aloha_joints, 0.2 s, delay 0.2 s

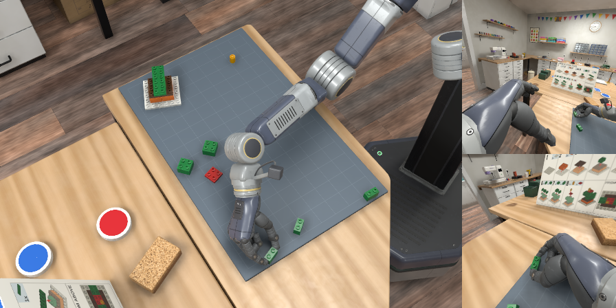R joints 14 51 -12 41 54 -59 -5, 705 -142 27, -1 67 -74, 100 2 0, 15, tips 15 26 124, 16 67 125, 6 43 72, -10 40 63, -21 39 57. L joints -74 65 69 145 -24 -91 -8, 427 105 286, 51 -57 -64, -85 -42 -30, 96, tips 15 12 123, 21 -106 124, 4 -106 125, -13 -107 122, -28 -104 102. Torso joints 587. Base. Camera 1055 90 1125, -39 -35 -85, -63 78 -4
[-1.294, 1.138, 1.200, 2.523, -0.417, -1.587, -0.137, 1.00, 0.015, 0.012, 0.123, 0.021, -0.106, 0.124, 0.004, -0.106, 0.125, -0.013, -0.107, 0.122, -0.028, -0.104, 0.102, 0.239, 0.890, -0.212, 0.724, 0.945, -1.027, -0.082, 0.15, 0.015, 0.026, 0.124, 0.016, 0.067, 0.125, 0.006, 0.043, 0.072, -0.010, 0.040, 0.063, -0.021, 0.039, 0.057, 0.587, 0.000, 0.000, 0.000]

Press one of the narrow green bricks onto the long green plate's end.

[-1.295, 1.137, 1.200, 2.524, -0.417, -1.587, -0.137, 1.00, 0.015, 0.012, 0.123, 0.021, -0.106, 0.124, 0.004, -0.106, 0.125, -0.013, -0.107, 0.122, -0.028, -0.104, 0.102, 0.325, 0.853, -0.246, 0.842, 0.937, -1.082, -0.022, 0.00, 0.016, 0.038, 0.121, 0.017, 0.056, 0.122, 0.006, 0.043, 0.067, -0.010, 0.040, 0.058, -0.020, 0.040, 0.054, 0.587, 0.000, 0.000, 0.000]
